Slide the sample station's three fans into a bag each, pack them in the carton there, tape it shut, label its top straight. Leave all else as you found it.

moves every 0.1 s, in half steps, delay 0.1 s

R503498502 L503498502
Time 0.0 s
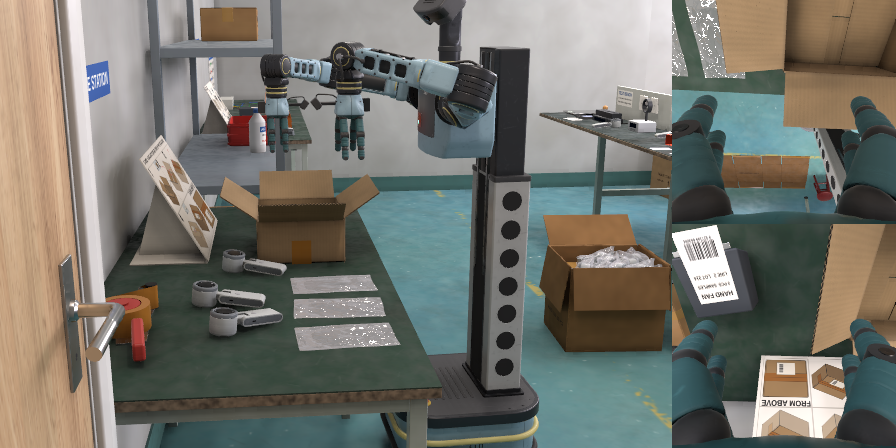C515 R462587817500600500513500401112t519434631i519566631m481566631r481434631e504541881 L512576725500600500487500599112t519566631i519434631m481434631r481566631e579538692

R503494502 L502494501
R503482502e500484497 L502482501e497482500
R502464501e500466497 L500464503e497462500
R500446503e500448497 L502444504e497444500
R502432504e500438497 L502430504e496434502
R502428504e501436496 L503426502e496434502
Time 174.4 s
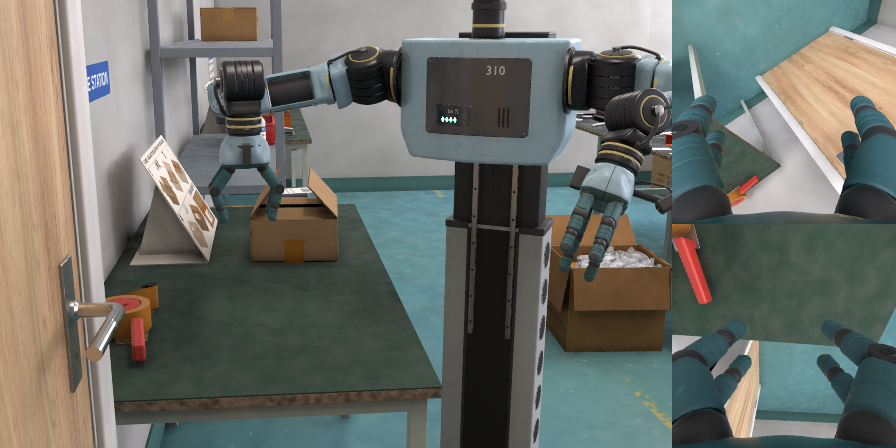C515 R461583584500600500598499518064t519460631i519540631m481540631r481460631e453541659 L586580512459584464476452416112t519566631i519433631m481434631r481566631e678531564

R379574521499494502500
R379576521499494502500
R379576521499494502500
R379576521
R380576523500494503500
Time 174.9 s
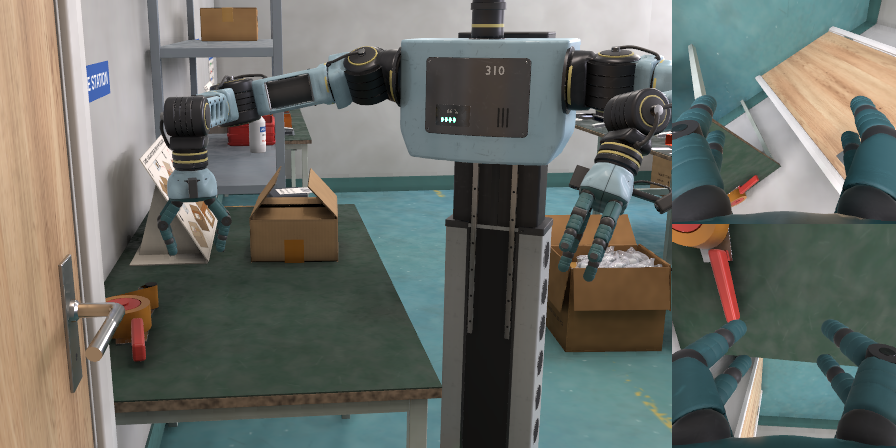C515 R438598587502600500597498522064t519460631i519540631m481540631r481460631e453542662 L586580512459584464476452416112t519566631i519433631m481434631r481566631e678531564

R380576523499494504500
R380576523499494504500
R384572521
R416552515498496503500
hold
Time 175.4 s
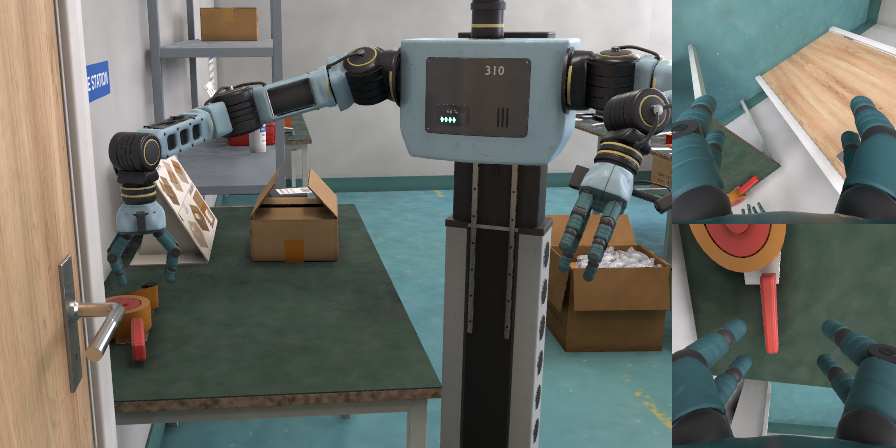C515 R415613591501600500597499526064t519460631i519540631m481540631r481460631e454547656 L586580512459584464475452416112t519566631i519433631m481434631r481566631e678531564

hold
R496500502500500503500
hold
hold
hold
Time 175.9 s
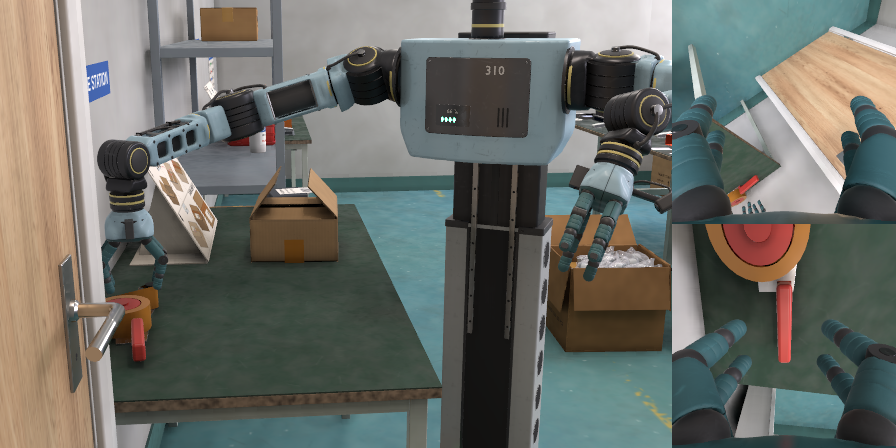C515 R413614592500600500597500526064t519460631i519540631m481540631r481460631e454547655 L586580512459584464475452416112t519566631i519433631m481434631r481566631e678531564

R499536504t500506500i500494500m500494500r500506500
R498570509t500503500
R498592509t500515498i500477497m500477497r500523497
R499592507t500505500i500495500m500495500r500505500
R502584504t500504500i500498500m500498500r500502500
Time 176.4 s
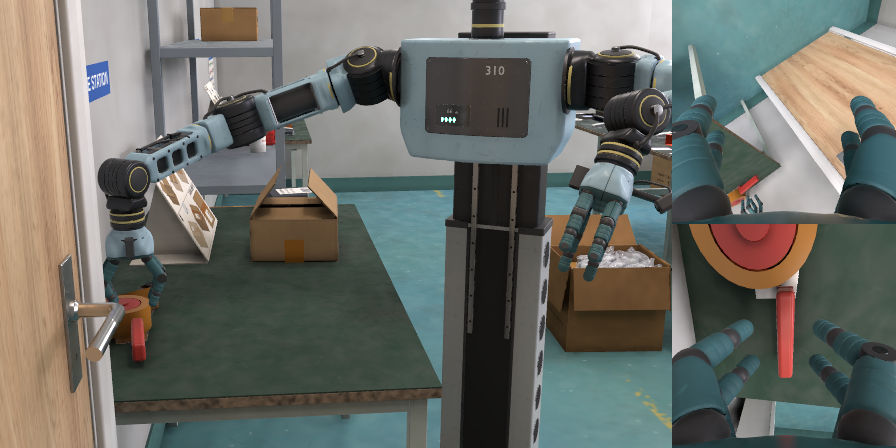C515 R412626592501600500597499526039t519471630i519526630m481526630r481474630e456552652 L586580512459584464475452416112t519566631i519433631m481434631r481566631e678531564

R502574504i500504501m500504501r500496501
R500560503
R502546501
R502528501
hold
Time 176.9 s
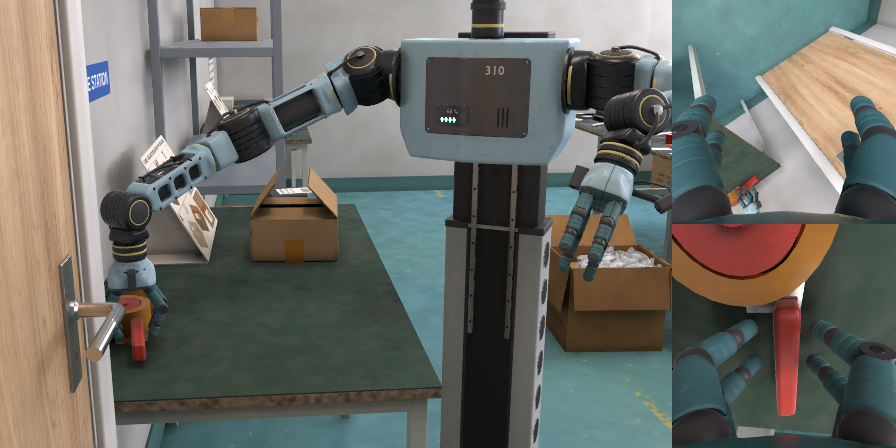C515 R412638592501600500597499526044t519470631i519530631m481530631r481470631e459557647 L586580512459584464475452416112t519566631i519433631m481434631r481566631e678531564

hold
hold
hold
Rt500505500i500495500m500495500r500505500
hold
Rt500505500i500495500m500495500r500505500
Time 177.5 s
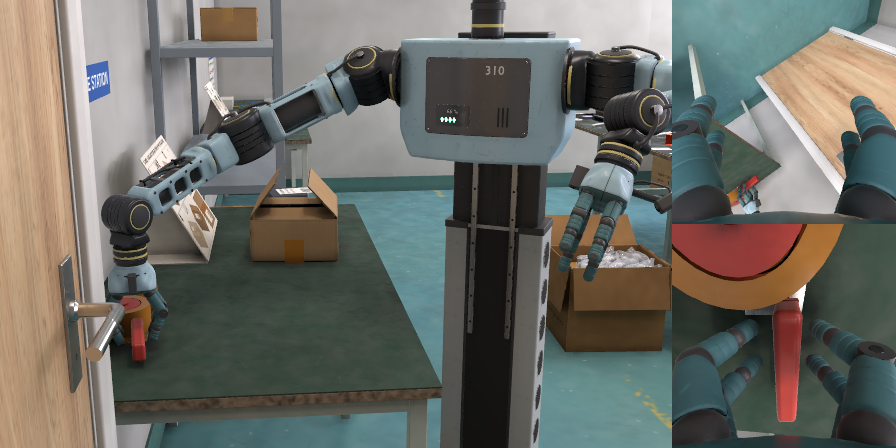C515 R412638592500600500597500526038t519473631i519527631m481527631r481473631e459557647 L586580512459584464475452416112t519566631i519433631m481434631r481566631e678531564

Rt500505500i500495500m500495500r500505500
Rt500505500i500495500m500495500r500505500
Rt500505500i500495500m500495500r500505500
Rt500505500i500495500m500495500r500505500
Rt500505500i500495500m500495500r500505500
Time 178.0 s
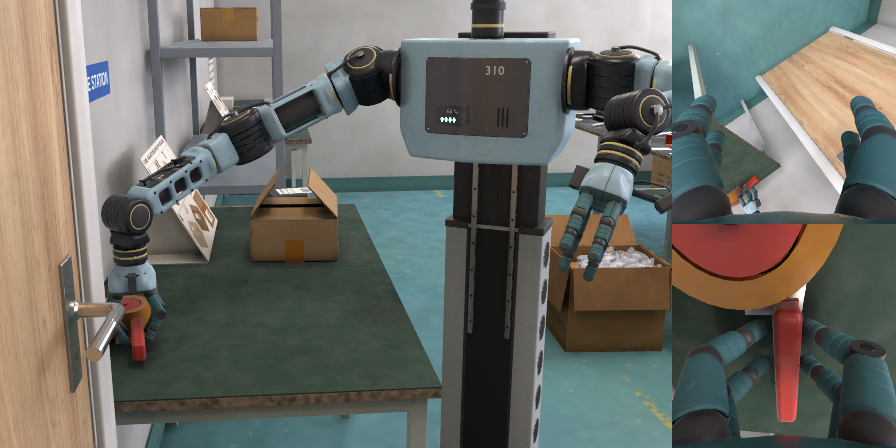C515 R412638592500600500597500526024t519480631i519521631m481521631r481480631e459557647 L586580512459584464475452416112t519566631i519433631m481434631r481566631e678531564

Rt500505500i500501500m500499500r500505500
Rt500505500i500501500r500505500
Rt499500500r500505500
Rt500505498i500491497m500490497r500508497
Rt500517492i500472488m500471487r500525487
Rt500528484i500459475m500458473r500539473
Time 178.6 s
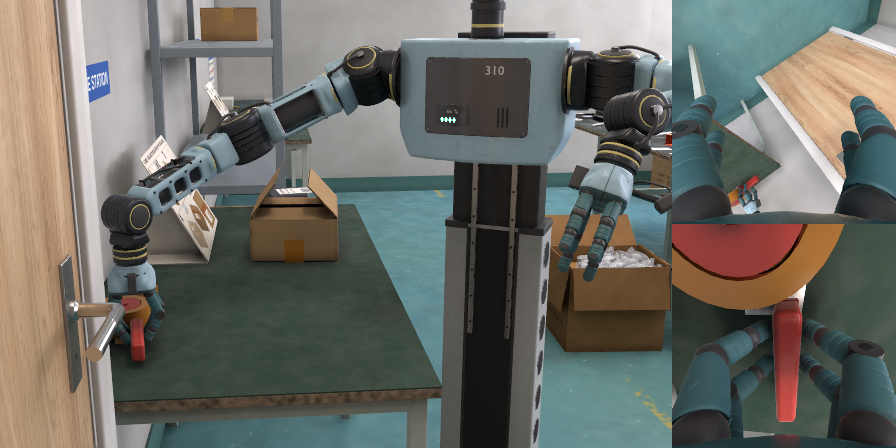C515 R412639592500600500597500526016t519486630i519518631m481518631r481486631e459557647 L586580512459584464475452416112t519566631i519433631m481434631r481566631e678531564

R503498502t500530481i500456469m500455467r500542467
Rt500529482i500457470r500542468
Rm500456468
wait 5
R502496501
hold
hold
R502476501
R503458500499498502500e485478519
R509440495498496503500
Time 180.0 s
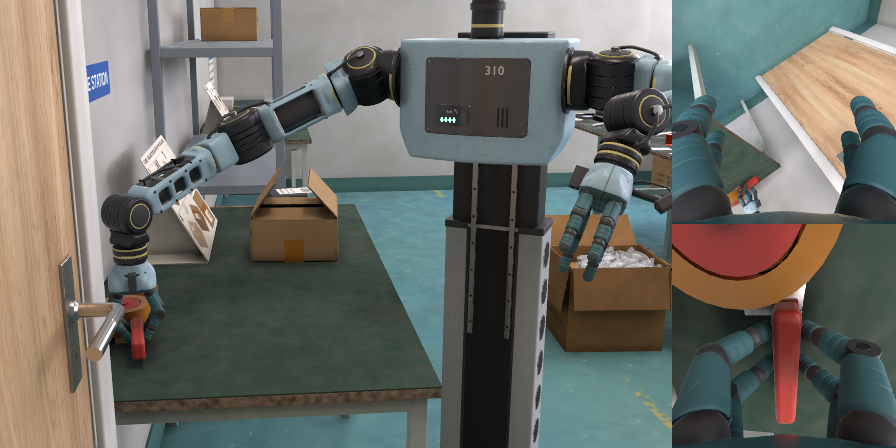C515 R412635592500600499596500527015t519487630i519518630m481517631r481486630e458556648 L586580512459584464475452416112t519566631i519433631m481434631r481566631e678531564

R522430485494490508500
R549422464487478513500
R573418443479466519500
R591418430474456523500
R602418423472452526500
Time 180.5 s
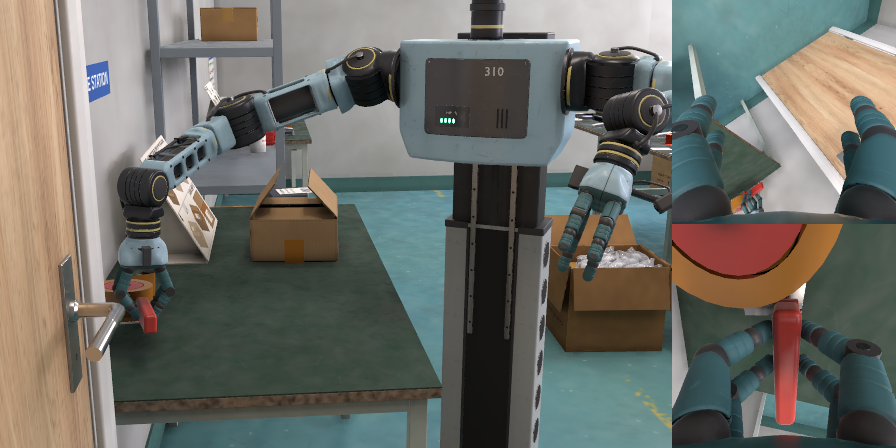C515 R421623584492599489591512540015t519487630i519518630m481517631r481486630e455549659 L586580512459584464475452416112t519566631i519433631m481434631r481566631e678531564

R605418419472452526500
R605418419470452528500
R605418419470450528500
R603420421469452529500
R600422426465460531500
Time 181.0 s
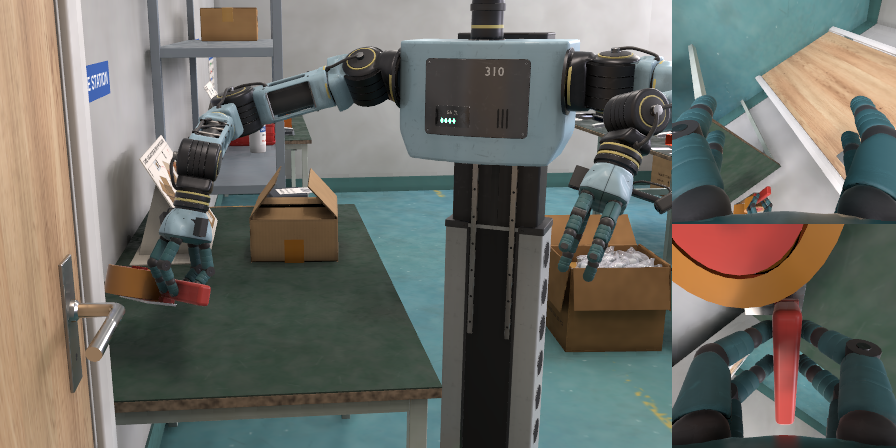C515 R440607568482592465569537562015t519487630i519518630m481517631r481486630e454546663 L586580512459584464475452416112t519566631i519433631m481434631r481566631e678531564

R595426435459472536500
R590430441453480540500
R589432445449486542500
R588432447447488542500
R588432447444490542500t500528483i500457469r500542467
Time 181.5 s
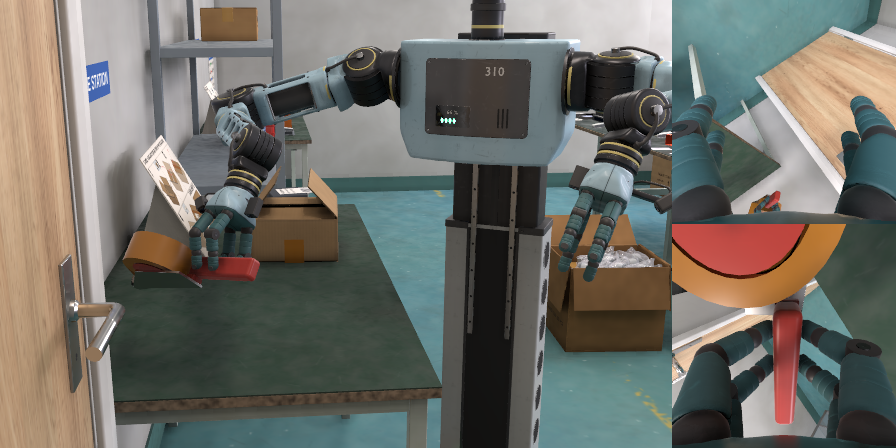C515 R459592553466567434544574552015t519487630i519518630m481517631r481486630e454548663 L586580512459584464475452416112t519566631i519433631m481434631r481566631e678531564

R586432446444490542500
R586432446442490544500
R586432446442490544500
R585432447442490544500e531560448
R585432447442490544500e535558443
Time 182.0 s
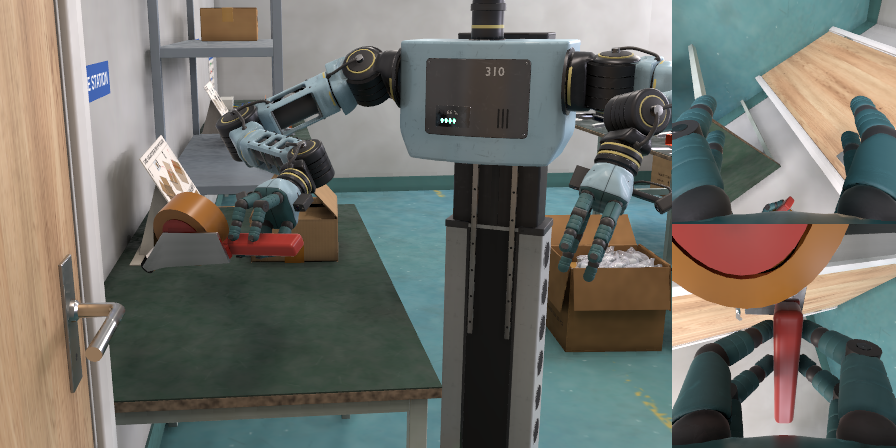C515 R473580543458531415520595524015t519487629i519518630m481517631r481486630e459559656 L586580512459584464475452416112t519566631i519433631m481434631r481566631e678531564

R580436451447492542500
R561452464460492532500t499527484i500456469
hold
R514486496490498510500 L500498503
hold
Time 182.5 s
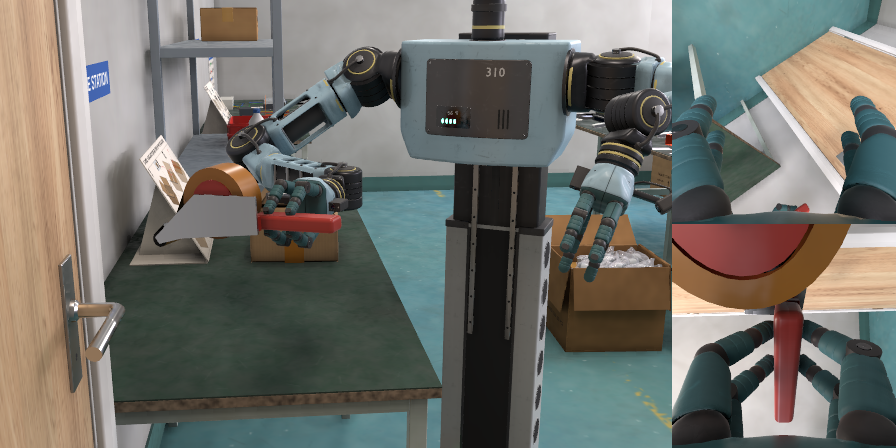C515 R484571535458501409501600500015t519487629i519518631m481517631r481486630e464566648 L586580512459584464476452416112t519566631i519433631m481434631r481566631e678531564

R500496503
hold
hold
B499499496
B496498488
B494497478
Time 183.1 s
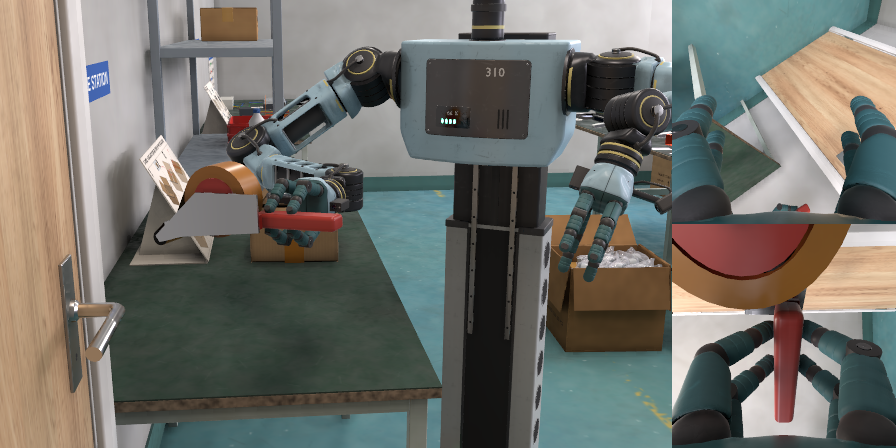C515 R482571537457500410501600500015t519487629i519518631m481517631r481486630e464566651 L584581512458584465474452416112t519566631i519433631m481434631r481566631e677531563

B491496469
B489494461
B486493454
R499498504502500504500 B484492446
Rt500526485 B482492439
